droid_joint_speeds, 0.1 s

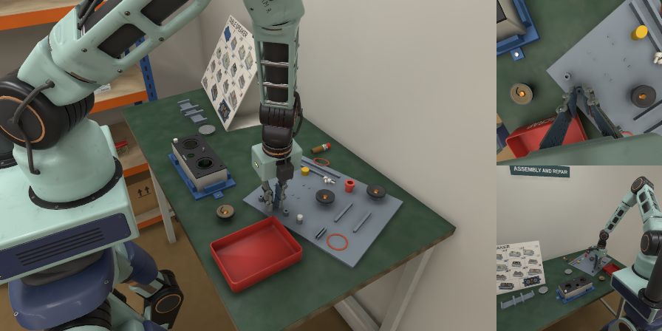R joints 34 51 34 124 -64 21 -38, 418 9 31, 3 12 -99, 100 -1 3, 14. Torso joints 414. Base. Camera 119 -537 635, 31 72 -62, 91 -42 -3

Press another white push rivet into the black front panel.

[0.09, 0.04, 0.04, -0.13, 0.13, 0.15, -0.10, 1.00, 0.000, 0.000, 0.000, 0.00]
